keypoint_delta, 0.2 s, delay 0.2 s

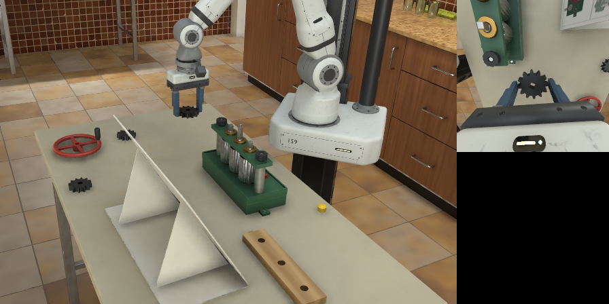R -96 588 1374, 0 100 1, -85 0 -52, 63. Base. Camera 776, 2 47 89, 100 -4 0

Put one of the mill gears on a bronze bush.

R586478461479498512525500489 B500500500
